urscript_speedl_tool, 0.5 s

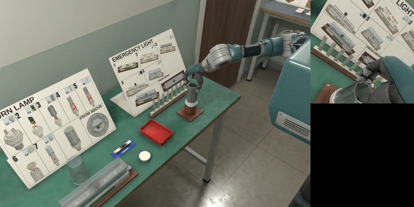R 167 719 941, 0 100 -2, -71 1 70, 37, tips 15 19 124, 24 71 125, 6 72 125, -10 43 56, -22 42 50. Base. Camera 874, 0 66 76, 100 0 0

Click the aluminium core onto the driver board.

speedl(in_tool([0.001, -0.001, 0.004, 0.00, 0.00, 0.00]), a=5)
rq_move(139)
set_thumb([-0.005, -0.058, 0.013])
set_index([0.003, 0.029, 0.005])
set_middle([0.002, 0.029, 0.008])
set_ring([0.000, 0.000, 0.000])
set_little([0.000, 0.000, 0.000])
set_base([0.000, 0.000, 0.000])
